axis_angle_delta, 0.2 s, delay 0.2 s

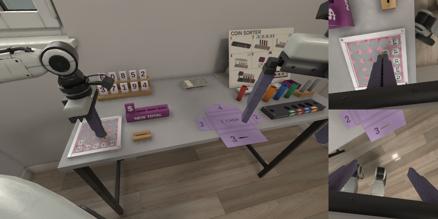R 425 -118 186, 0 0 -100, 0 -100 0, 128. L 324 363 33, 1 0 -100, -80 -60 -1, 2. Base. Camera 147 35 393, 69 31 -65, 41 -91 0

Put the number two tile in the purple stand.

right position: 0.0 0.0 0.0
left position: -0.7 -2.0 -0.3; rotation: 0.26 0.97 -0.05 0.7; gripper: 0.0
base: 0.0 0.0 0.0
